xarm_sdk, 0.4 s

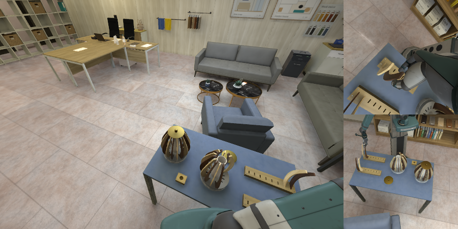R 145 -539 1042, 53 -29 -80, -70 38 -60, 17, tips 16 25 124, 15 70 125, 6 43 74. Base. Camera 24 168 1820, 75 -4 -66, -6 -100 0
arm.set_servo_cartesian([145.3, -539.0, 1042.3, -142.9, -0.1, -118.7])
arm.set_gripper_position(150)
arm.move_thumb(15.7, 24.5, 124.3)
arm.move_index(15.1, 69.7, 125.0)
arm.move_middle(6.0, 43.4, 73.8)
base.move(0.0, 0.0, 0.0)

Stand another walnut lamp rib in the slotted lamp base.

arm.set_servo_cartesian([145.2, -538.9, 1042.4, -143.0, -0.2, -118.7])
arm.set_gripper_position(71)
arm.move_thumb(15.0, 31.8, 124.3)
arm.move_index(15.2, 63.3, 125.1)
arm.move_middle(5.9, 43.6, 74.0)
